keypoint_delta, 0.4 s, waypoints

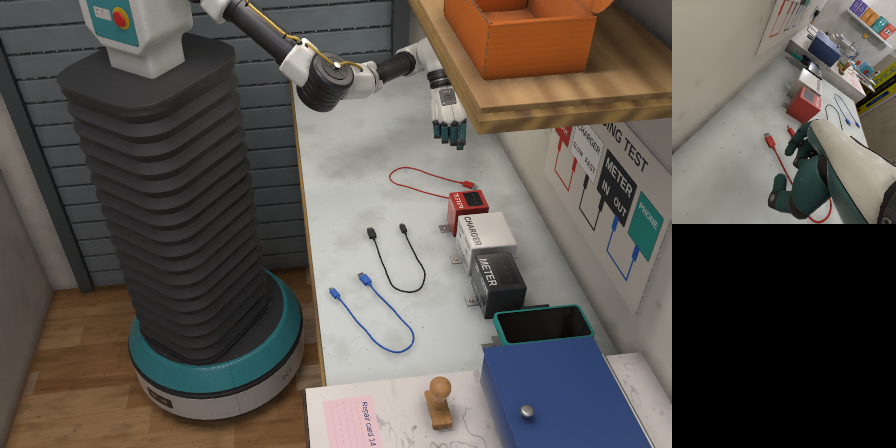R 252 836 1304, 10 99 -3, 8 -3 -100, 15, tips 18 25 107, 17 68 108, 6 44 74, -10 40 66, -21 39 59. Base. Camera 907, -2 63 77, 100 4 0

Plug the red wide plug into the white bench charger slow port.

R518545437516499498493502500t500500500i500500500m499500500r500499500l500500500 B500500500
